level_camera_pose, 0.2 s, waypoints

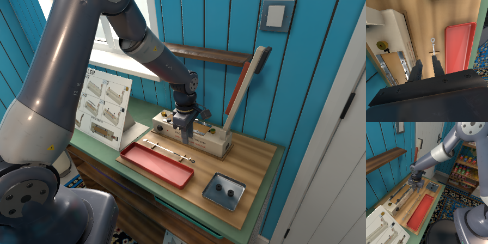R -11 495 584, 0 100 0, -44 0 -90, 28. Base. Camera 600, -3 59 81, 100 6 0
R497624396500600500456500410028 B500500500

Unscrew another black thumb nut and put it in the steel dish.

R491621407500600501423500437028
